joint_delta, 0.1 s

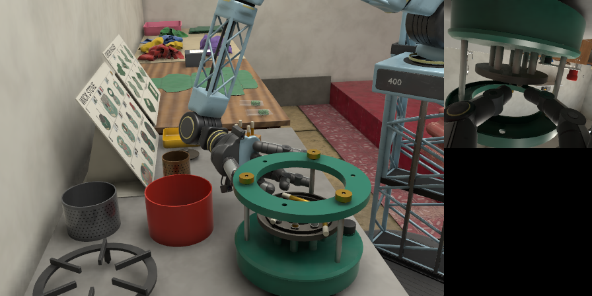R joints 33 62 1 99 67 88 102, 669 -82 126, 20 97 -15, -98 19 -11, 17, tips 0 -21 175, 30 125 156, 0 19 178, -30 125 157. Torso joints 507. Base. Camera 1301 381 540, -66 -64 -39, -68 73 -3

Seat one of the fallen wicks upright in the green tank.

R498502505504505499499499t500500500i500500501m500500500r500501500
